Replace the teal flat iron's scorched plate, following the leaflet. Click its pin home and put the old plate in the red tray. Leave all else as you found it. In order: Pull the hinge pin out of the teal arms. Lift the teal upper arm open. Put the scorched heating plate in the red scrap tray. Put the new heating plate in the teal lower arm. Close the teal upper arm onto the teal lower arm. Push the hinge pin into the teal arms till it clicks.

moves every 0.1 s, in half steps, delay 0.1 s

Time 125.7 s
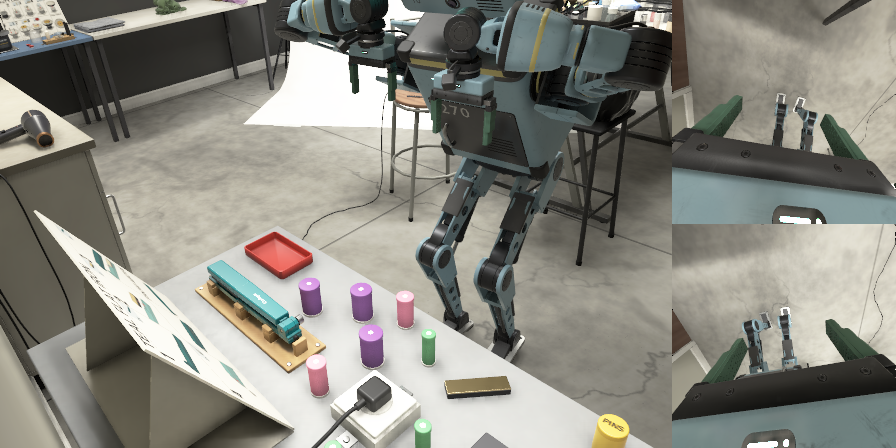C532 R513614589500600500427500569110e463574645 L555615513500600501428499569110e627573487

hold
B503501500
B510503498
B519506497
B529509495
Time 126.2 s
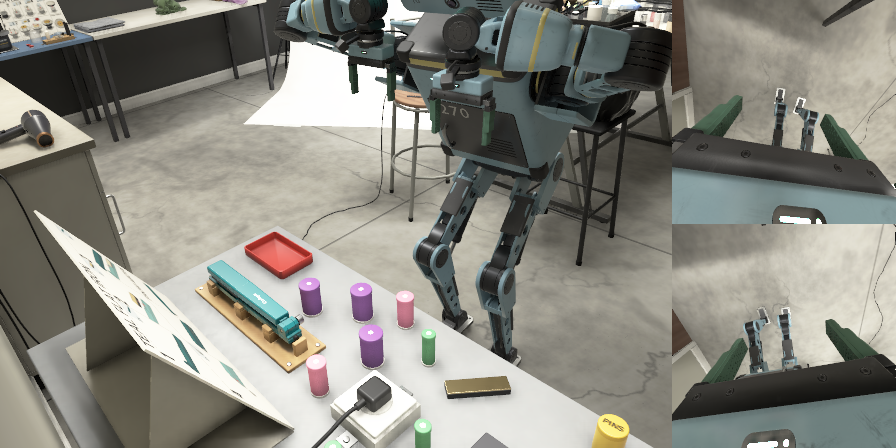C532 R512613587500600500428500569110e462574643 L553614511499600500428499569110e625573485

B538512494
B546515492
B552517491
B557518491
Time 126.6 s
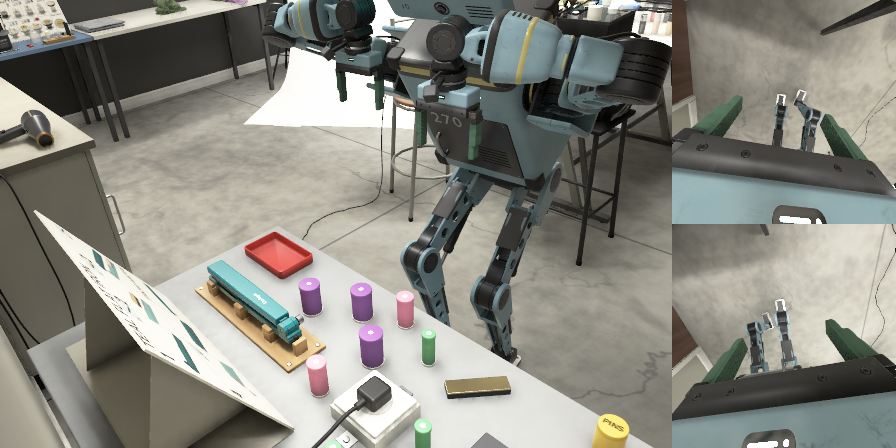C532 R503613572500600500429500571110e456574631 L543615495499600501429499571110e616573470

B561519490
B562520490
B563520490
B562519490
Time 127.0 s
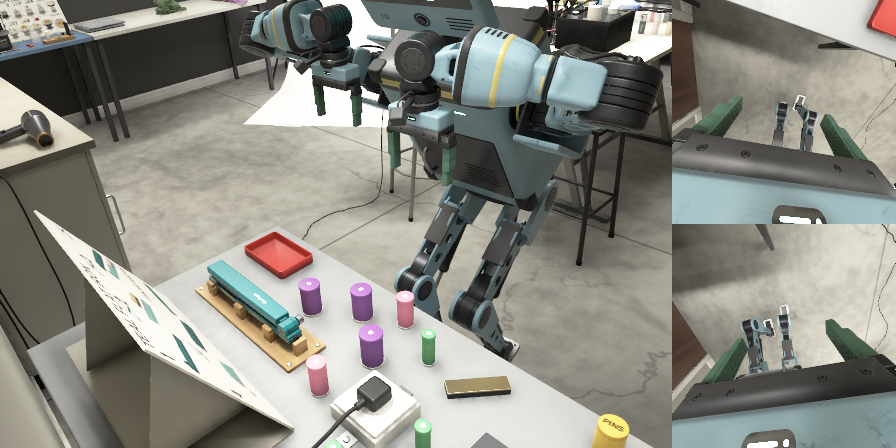C532 R489614549500600500431500573110e444574610 L526615470500600501431499573110e599573444

B560518490
B555517491
B550516491
B543514492
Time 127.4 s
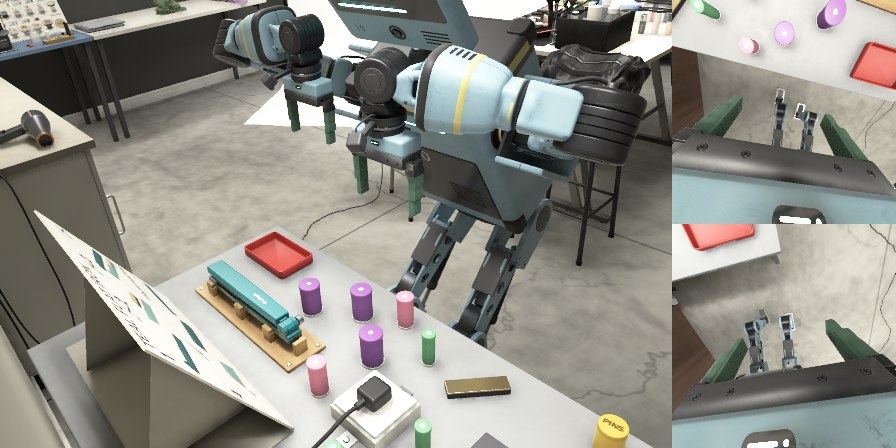C532 R474614528500600500433500575110e431574590 L510615448500600501434499575110e581573419

B536512494
B528509496
B519506497
B509503499
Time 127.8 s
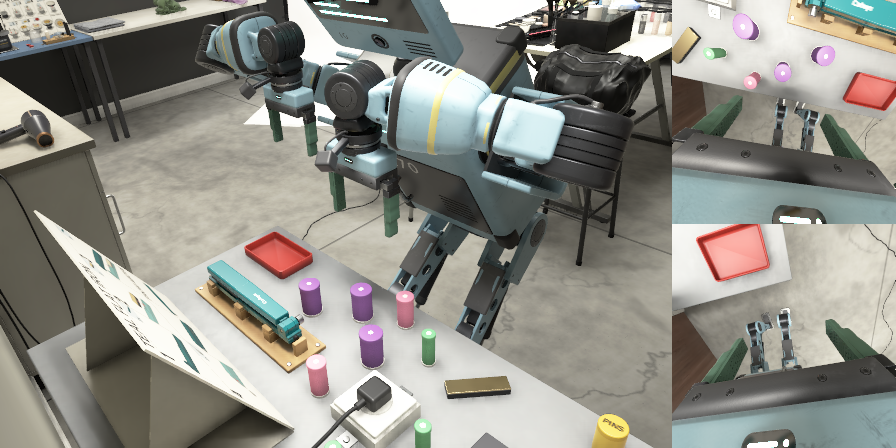C532 R467614516500600500435500576110e423574577 L501615436500600501435499576110e570573404

hold
hold
hold
hold
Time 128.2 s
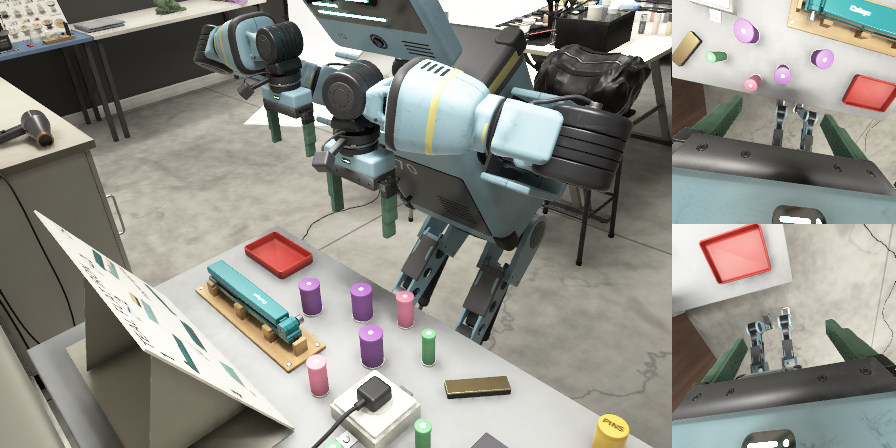C532 R466613515500600500435500576110e422574575 L500615435500600501435499576110e568573402

hold
hold
hold
R495502496500504500460 L490508494500500500460
R489504491500510500460 L478518486500500500460
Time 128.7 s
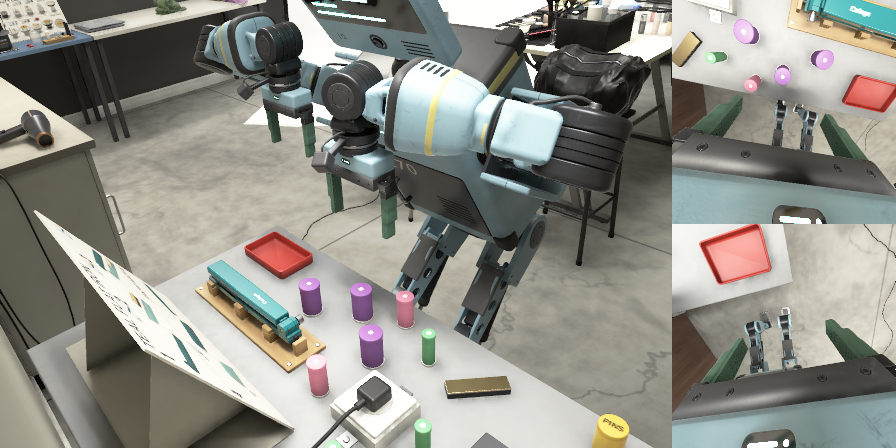C532 R466614515500600500435500576110e422574575 L500615435500600501435499576110e568573402

R480506483500520500460 L457532477500500500460
R475508477500528500462 L439542467500500500460
R471512473500532500500 L429552461498500499460
R468512470500534500500 L427556459498500499463e445522509
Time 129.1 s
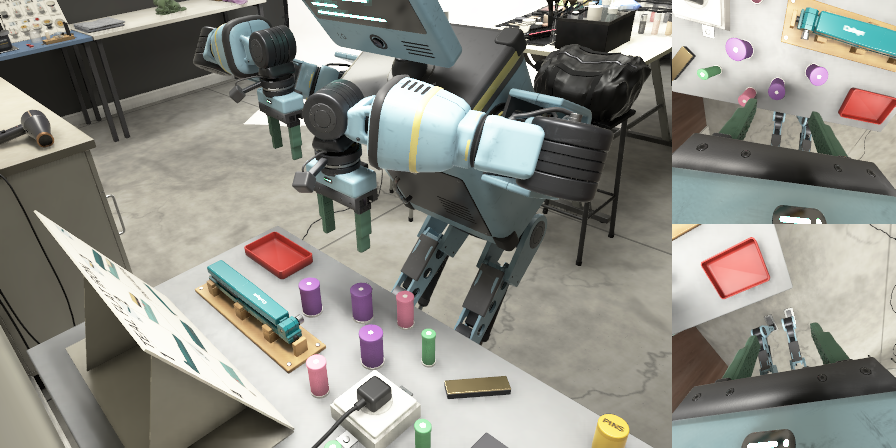C532 R462615512500600500446500584065e422574574 L491621430500600501435499576066e562577402

R468512470500536500500 L429552461e448520511
R469510471500534500500 L438546465
R474508475499528502500 L457544477
R477508481499524502500 L473542485
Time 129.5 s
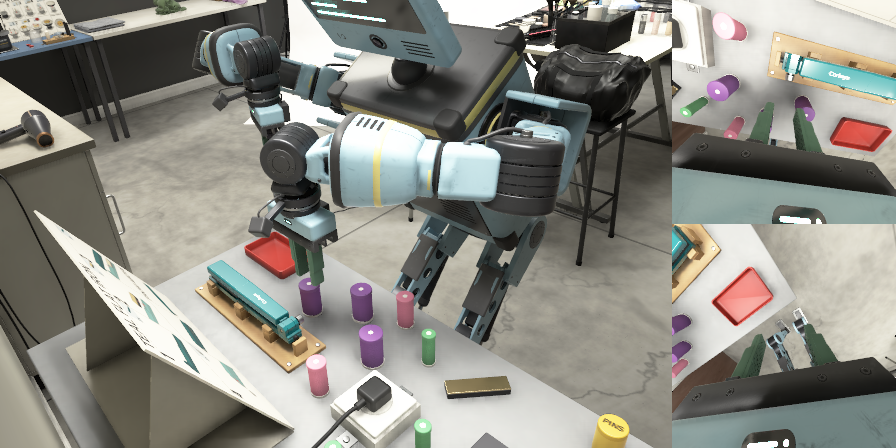C532 R455617505501600501470499595055e421575572 L476633421501600501435500576029e550582404

R485506487500516500500e501496498 L488530492
R492502494500510500500 L497518497
R498500496 L500510500
hold
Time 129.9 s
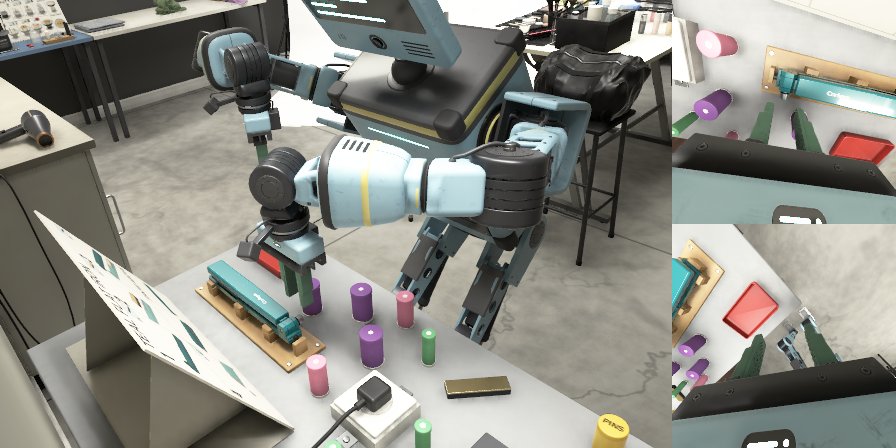C532 R452619502500600501483499598055e421575571 L472639419501600500435500576029e547586404

hold
hold
L500512497
L498528496
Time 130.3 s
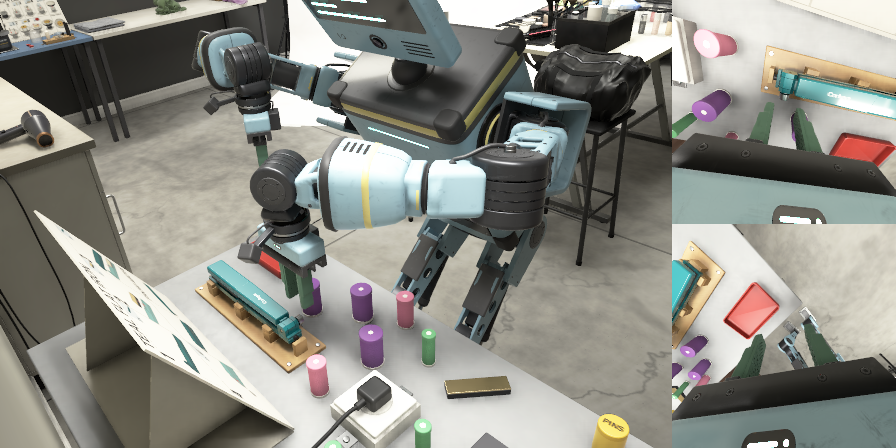C532 R452619502500600500484500599055e421575571 L472640419500600500435500576029e548586404

L498540496
L498544499
L498538499
L500526500
